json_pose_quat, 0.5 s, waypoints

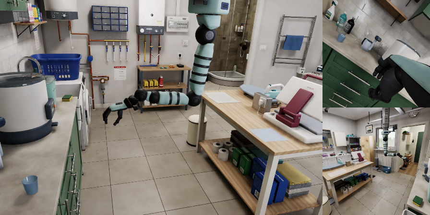R 400 -362 282, 25 -24 -94, 68 -65 35, 34, tips 15 22 124, 23 71 125, 5 72 126, -13 71 122, -33 73 110. Base. Camera 1289 544 872, -79 -50 -37, -55 84 4
{"arm": {"position": [0.400, -0.362, 0.282], "rotation": [0.161, 0.906, 0.386, 0.070], "gripper": 0.034, "thumb": [0.015, 0.022, 0.124], "index": [0.023, 0.071, 0.125], "middle": [0.005, 0.072, 0.126], "ring": [-0.013, 0.071, 0.122], "little": [-0.033, 0.073, 0.110]}, "base": [0.000, 0.000, 0.000]}

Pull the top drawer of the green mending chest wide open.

{"arm": {"position": [0.400, -0.362, 0.160], "little": [-0.034, 0.073, 0.109]}}
